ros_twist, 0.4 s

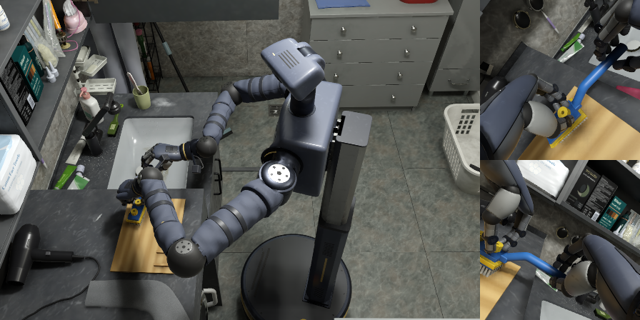R 535 145 1096, 57 32 -76, 75 18 64, 13, tips 15 31 125, 20 59 125, 4 59 126, -13 57 123, -28 57 110. L 525 267 1083, 0 0 -100, -99 13 0, 14, tips 22 -30 124, 26 -58 125, 8 -59 125, -10 -43 56, -22 -42 51. Base. Camera -105 979 2323, 22 -60 -77, -95 -30 -3

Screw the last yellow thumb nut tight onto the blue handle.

right_twist: {linear: {x: 0.000, y: 0.000, z: 0.000}, angular: {x: 0.00, y: 0.00, z: 0.00}}
right_gripper: {position: 0.035}
right_thumb: {thumb_x: -0.001, thumb_y: -0.025, thumb_z: -0.002}
right_index: {index_x: 0.000, index_y: 0.029, index_z: 0.000}
right_middle: {middle_x: 0.000, middle_y: 0.028, middle_z: 0.000}
right_ring: {ring_x: 0.002, ring_y: 0.034, ring_z: -0.002}
right_little: {little_x: 0.000, little_y: 0.036, little_z: 0.000}
left_twist: {linear: {x: 0.001, y: 0.001, z: -0.001}, angular: {x: 0.00, y: 0.00, z: 0.00}}
left_gripper: {position: 0.028}
left_thumb: {thumb_x: -0.010, thumb_y: 0.016, thumb_z: 0.001}
left_index: {index_x: -0.002, index_y: -0.022, index_z: 0.001}
left_middle: {middle_x: -0.002, middle_y: -0.022, middle_z: 0.000}
left_ring: {ring_x: 0.001, ring_y: 0.003, ring_z: 0.010}
left_little: {little_x: -0.001, little_y: 0.004, little_z: 0.009}
cmd_vel: {linear: {x: 0.000, y: 0.000}, angular: {z: 0.000}}
